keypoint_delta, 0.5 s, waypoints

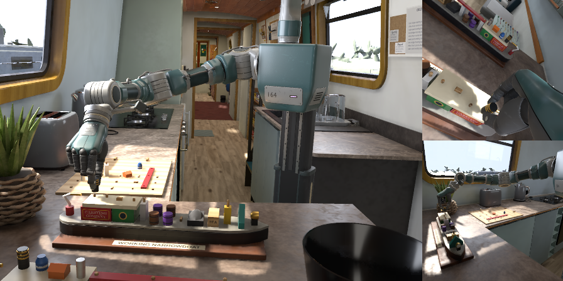R -258 294 841, 1 100 -5, -9 -5 -100, 4, tips 15 33 124, 16 59 125, 7 45 62, -10 43 55, -22 42 51. Base. Camera 419, 1 21 98, 100 -4 0

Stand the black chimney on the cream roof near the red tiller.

R499505498499500496500500505t503517494i502485494m500500500r500500500l501499500 B500500500
